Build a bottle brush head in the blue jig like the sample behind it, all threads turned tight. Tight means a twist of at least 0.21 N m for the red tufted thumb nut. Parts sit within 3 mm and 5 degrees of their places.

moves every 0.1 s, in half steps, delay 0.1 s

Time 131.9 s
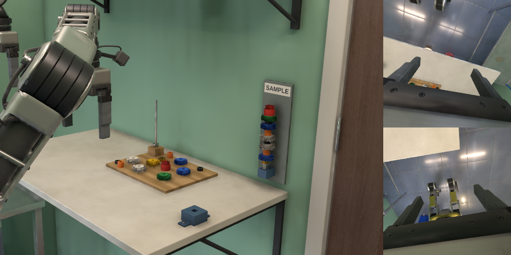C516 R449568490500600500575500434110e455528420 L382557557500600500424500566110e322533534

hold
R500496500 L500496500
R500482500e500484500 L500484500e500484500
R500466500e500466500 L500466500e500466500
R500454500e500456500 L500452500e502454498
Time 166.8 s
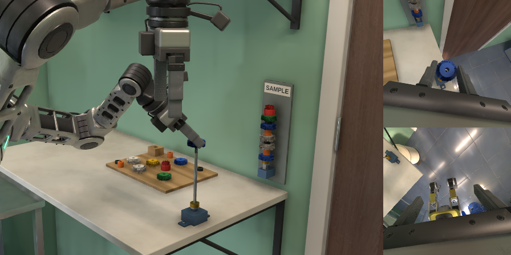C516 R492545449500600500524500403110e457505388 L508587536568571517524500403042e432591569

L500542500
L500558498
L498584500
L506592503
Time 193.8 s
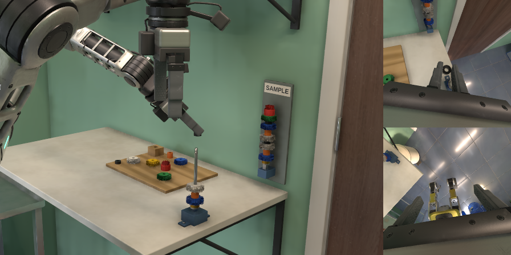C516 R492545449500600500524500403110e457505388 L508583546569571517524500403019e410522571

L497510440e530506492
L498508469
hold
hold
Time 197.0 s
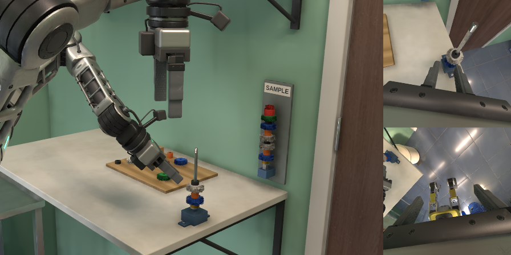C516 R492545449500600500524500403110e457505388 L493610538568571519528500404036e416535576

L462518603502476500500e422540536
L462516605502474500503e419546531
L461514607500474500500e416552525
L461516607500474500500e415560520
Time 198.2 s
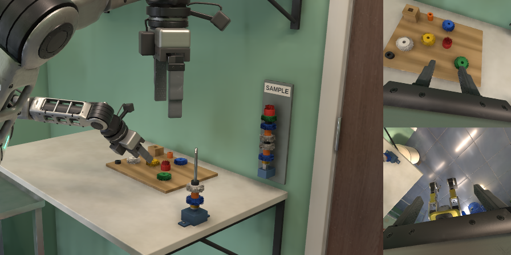C516 R492545449500600500524500403110e457505388 L467620603548571552573500432050e369579584

L460516602500476500500
L463514597502476500500
L469512580502480500500
L477508557500486500500
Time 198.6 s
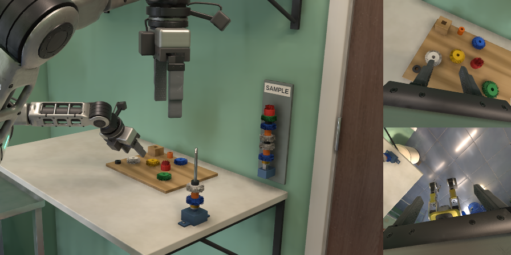C516 R492545449500600500524500403110e457505388 L459624625538571559584500446055e366583582

L488504530500492500500
hold
hold
hold
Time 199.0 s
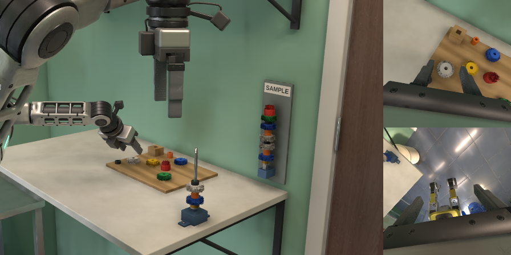C516 R492545449500600500524500403110e457505388 L456625633534571562587500452055e367583582

hold
L503512505
L506526511
L508532514
L506530509
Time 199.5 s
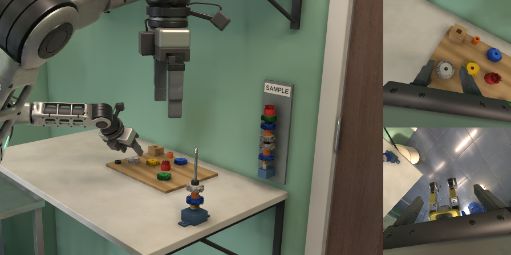C516 R492545449500600500524500403110e457505388 L456627634534571562587500452055e368582583

L503524505
L502520502
L500512500
hold
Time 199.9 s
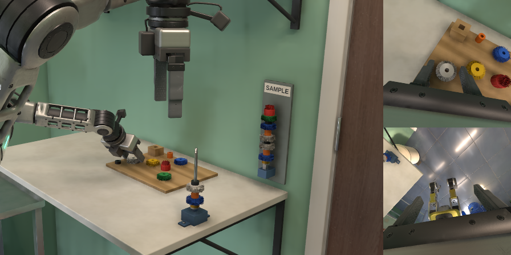C516 R492545449500600500524500403110e457505388 L457633635534571562588500452055e370580584

hold
L500500498500500500460
L500502500500500500460
L500500500500500500460
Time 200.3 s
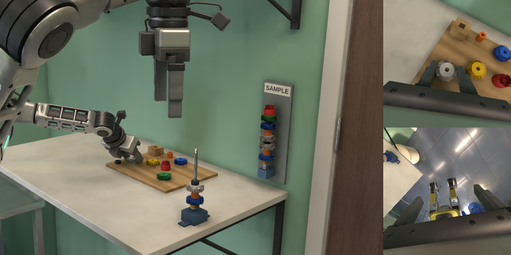C516 R492545449500600500524500403110e457505388 L457633635534571562587500452042e370580584

L500500500500500500490
L500500500500500500490
L500500500500500500490
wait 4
L500474500
L503444496
L510424480500504500500
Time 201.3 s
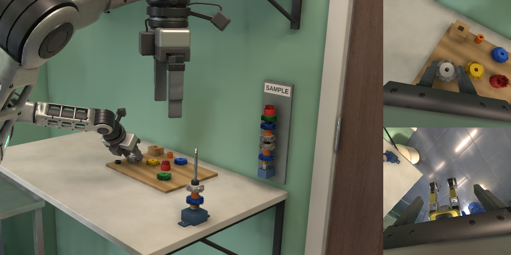C516 R492545449500600500524500403110e457505388 L457629635534571562587500452042e369580584

L520418459500510500500
L532428437500518500500
L542444420500524500500
L547454411500526500500
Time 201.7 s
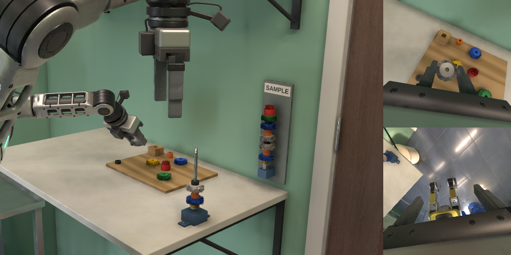C516 R492545449500600500524500403110e457505388 L462614625540571558582500443042e369580584

L548458407500526500500
L548460407500526500500
L548460407498526500500
L548458407498526500500
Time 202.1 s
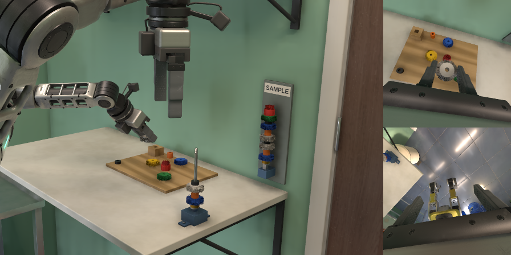C516 R492545449500600500524500403110e457505388 L473605605550571550570501429042e373573586

L546460407500526500500
L546460407500526500500e540426502
L546460407498526500500e544428496
L546460407498526500500
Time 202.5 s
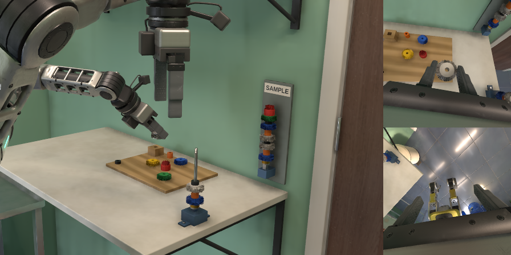C516 R492545449500600500524500403110e457505388 L483596586558571540556501417042e381557587

L546456407500526498500
L547458405500526500500
L547460405500526500500
L547466405498526500500e554448474
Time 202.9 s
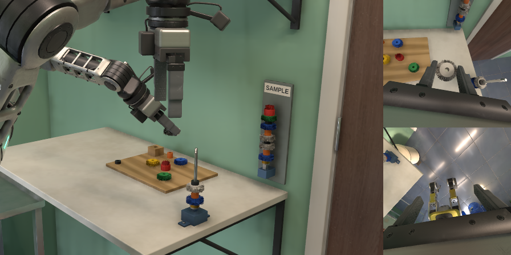C516 R492545449500600500524500403110e457505388 L493587566565571528539501408042e392540584

L547472405498526500500e556458472
L547486405500518500500e568456464
L546498407500510498500
L537508424
